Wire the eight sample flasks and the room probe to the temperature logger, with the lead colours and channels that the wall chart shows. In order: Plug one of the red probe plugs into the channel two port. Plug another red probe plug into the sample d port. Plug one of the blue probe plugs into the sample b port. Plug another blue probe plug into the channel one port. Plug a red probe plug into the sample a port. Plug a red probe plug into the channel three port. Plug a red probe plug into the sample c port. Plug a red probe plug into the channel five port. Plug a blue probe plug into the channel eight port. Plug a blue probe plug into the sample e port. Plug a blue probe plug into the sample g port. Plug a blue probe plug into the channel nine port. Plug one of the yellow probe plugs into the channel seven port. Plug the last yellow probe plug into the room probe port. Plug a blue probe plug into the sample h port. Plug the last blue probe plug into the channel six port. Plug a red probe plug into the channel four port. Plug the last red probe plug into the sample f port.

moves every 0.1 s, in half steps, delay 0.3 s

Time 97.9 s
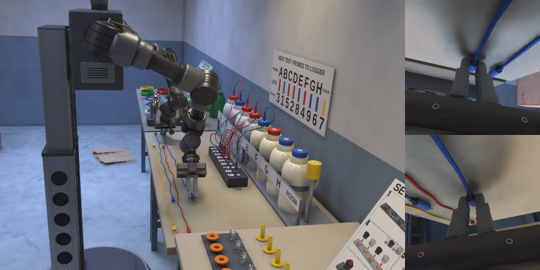C518 R504669589509579439599498512011e512564598 L457671784485577562404502474011e458565772

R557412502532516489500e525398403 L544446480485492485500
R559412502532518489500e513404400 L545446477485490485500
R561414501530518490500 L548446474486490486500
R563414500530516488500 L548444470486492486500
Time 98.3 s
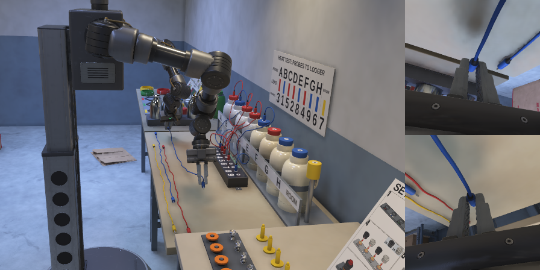C518 R515652590510589457599488499011e520542579 L465660780490584553405508469012e456554779

R563416500530516488500 L549444467485492485500
R565414499530516488500 L552442464485490485500
R566414499529516490500 L552442459485488485500
R568416498529514490500e470448428 L555444456485488485500e514452497
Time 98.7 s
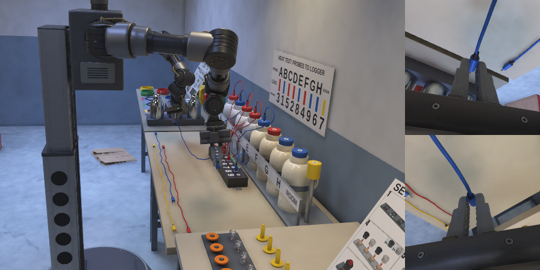C518 R528634590514596476597482483011e518525559 L475649774496590543409514461011e454544783

R570416497528514489500 L559444450482488483500e520444490
R573418498527516487500 L562442445482486483500e519452488
R573420498526516489500 L561444438482486483500e517464489
R573420498526516489500 L563444433483486481500
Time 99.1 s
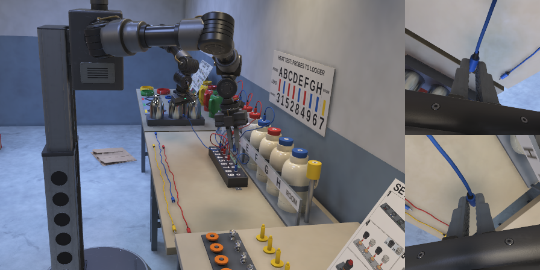C518 R542615590520598495593480468011e512514543 L487636765504594532415520452011e457534782

R569426500526516489500 L565448428483484481500
R567432501523514488500 L566452423482484482500
R564442502521512489500 L564456420482484483500
R562444503520512490500 L565460415484486483500
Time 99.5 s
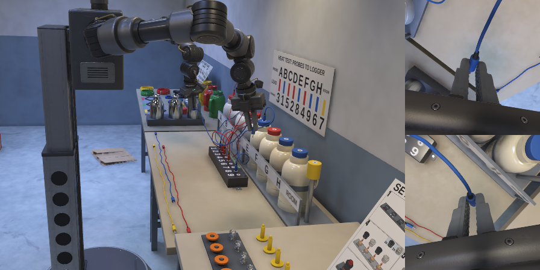C518 R558598590528595511586480454011e507509534 L500624752514597521424524440011e461528779

R556452505518512491500 L561466412483486481500e540486460
R552460507518512491500 L559470411483484481500
R546466507518510491500 L558474409484484483500
R538472508517510493500e500498500 L553478413484486483500
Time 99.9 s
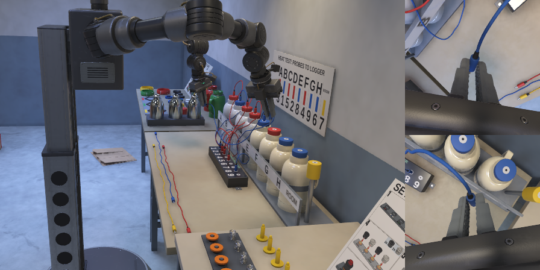C518 R571586590536591522580482443011e505508531 L514615734524596512434525429011e469525771

R524484505 L533488443
R508494503503502497500
L501500502499500498500
hold
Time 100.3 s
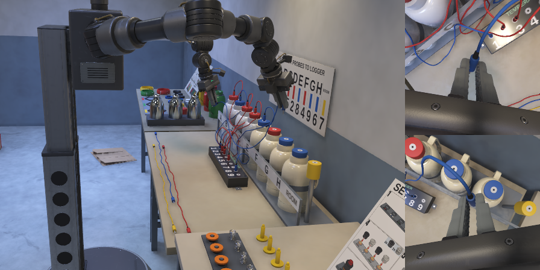C518 R580579591543585530574485435011e505508531 L526610715535594504445524420011e476525763

R498498501 L498500501
hold
hold
hold
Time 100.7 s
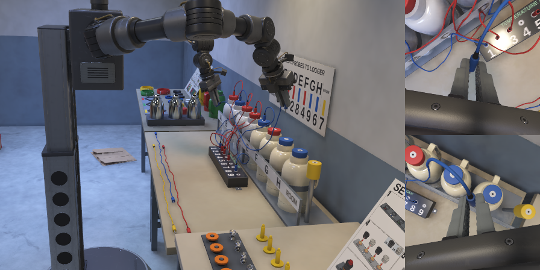C518 R581579592544585530574484435011e505508531 L526610715536593504446524420011e476525763

hold
R512492508506504498500 L521496461493494492500
R525488514511506495500 L543492420488488486500
R529492514515508494500 L553492396484486483500e544510434
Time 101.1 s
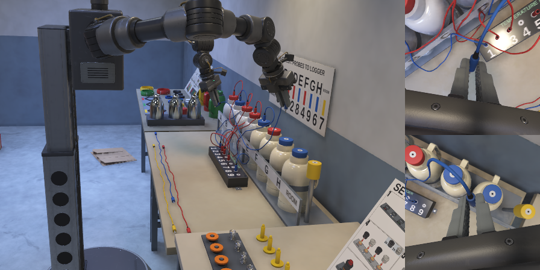C518 R581579592544585530574485435011e505508531 L526610714536593504446524420011e476525763

R527496513515508494500 L554496396484488483500
R519500516513508495500 L549502398484488483500
R514500523513506495500 L543504400484488483500
R508506529512506493500 L541508399483488481500e528532426
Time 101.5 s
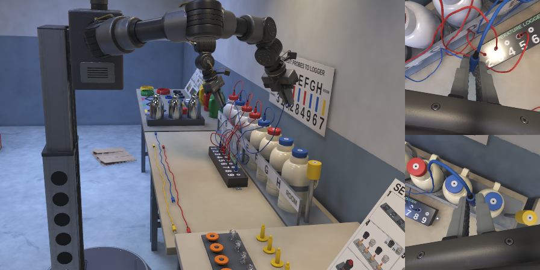C518 R585577594548581534570488430011e506511531 L535609698545590499455522413011e484528751

R505512528510506494500 L540512402484488483500e526528427
R502518527511506495500 L540518397484488483500
R500522526514506497500 L538522398484490483500
R496522528512506497500 L536522399484490483500
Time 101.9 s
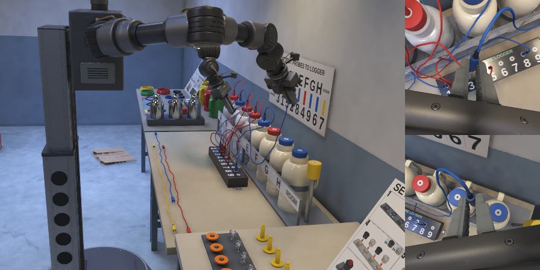C518 R588578599553575538567491426011e507515531 L544611677555583494465516408011e490534735

R493524531511504495500 L534524399482490483500e508542423
R489528537511504495500 L533528400482490483500e504540420
R488530535511504495500 L526532405485492485500e499542423
R491534530509504496500 L507538417488494487500e494544433
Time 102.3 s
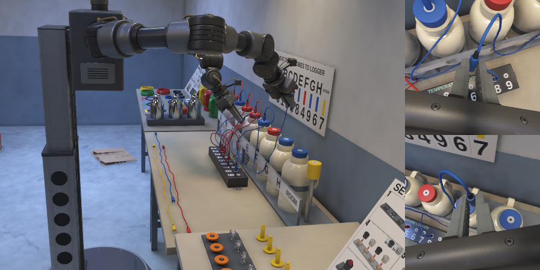C518 R588583605557571542563496423011e507520531 L553615655565575490474509404011e493543718

R498536522507502497500 L486542434489496489500
R507538517 L460550456
R513538510e509520516 L443560478
R511540506500500500500e509518516 L453572491499500498500e487540488
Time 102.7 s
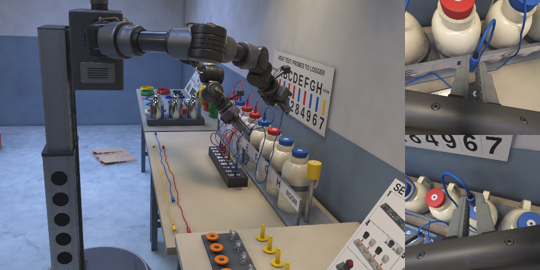C518 R587590612560566545561500420011e509527533 L556623636573567486481501402011e492552704

R507544501 L475584497e485540478
R504546500 L495588498e482542473
R501542497 L506584500e478550477
R500532500 L507566501e478548488
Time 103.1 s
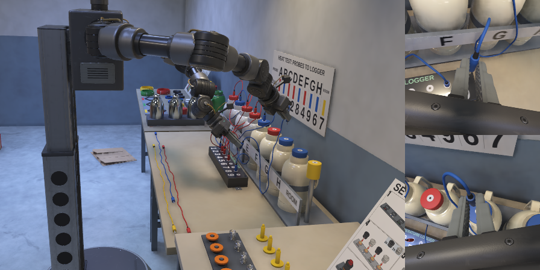C518 R589598614560565546561500421011e510532536 L547636631574565485481499402011e489562700

R498520501 L504542505
L502520504
hold
hold
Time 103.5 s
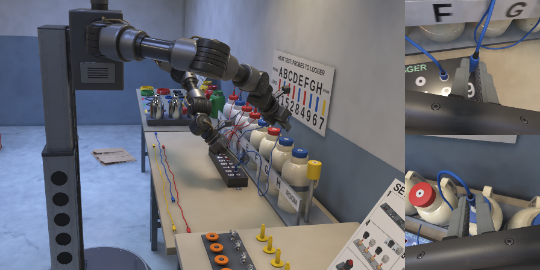C518 R589607613560565546561501421011e511536537 L548652631574565486481499402011e485571696

hold
R500500500 L500500500500500494500
R501500502 L501502502497500486500e494514502
L501504502494500479500e489524505
